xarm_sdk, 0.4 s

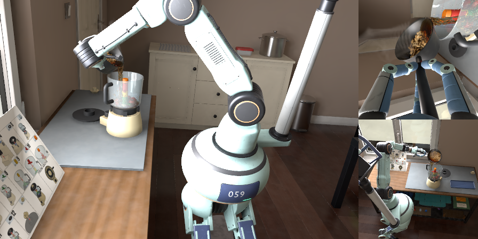R -435 -478 395, -97 10 -24, 14 -56 -82, 13, tips 0 -9 143, 13 9 145, -14 12 145. Base. Camera 887 -473 694, -89 24 -39, 22 97 9
arm.set_servo_cartesian([-435.3, -477.9, 395.4, -106.2, 31.7, 75.2])
arm.set_gripper_position(76)
arm.move_thumb(0.0, -9.0, 142.8)
arm.move_index(12.9, 8.6, 144.7)
arm.move_middle(-14.3, 11.8, 145.4)
base.move(0.0, 0.0, 0.0)

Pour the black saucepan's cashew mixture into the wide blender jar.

arm.set_servo_cartesian([-430.1, -469.0, 392.6, -101.6, 40.3, 77.9])
arm.set_gripper_position(144)
arm.move_thumb(-1.0, 2.0, 136.7)
arm.move_index(-27.3, -9.0, 105.8)
arm.move_middle(27.4, -10.5, 99.4)
base.move(0.1, 0.2, 0.0)
